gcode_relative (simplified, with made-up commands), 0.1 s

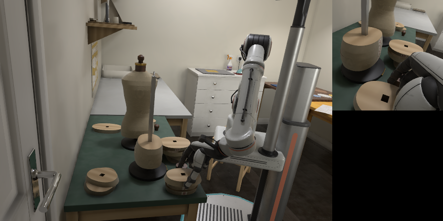R 295 421 67, 41 12 -90, 37 -93 5, 65, tips 22 7 177, 21 124 178, 9 62 105, -14 58 94, -30 56 84. Base. Camera 232 1267 608, 17 -93 -32, -97 -21 8

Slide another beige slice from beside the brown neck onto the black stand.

G91 G1 X-0.2 Y0.2 Z-0.9 A0.0 B0.0 C0.0 S47.9
M100 (thumb) 0.9 0.0 0.0
M100 (index) 0.5 -1.3 0.0
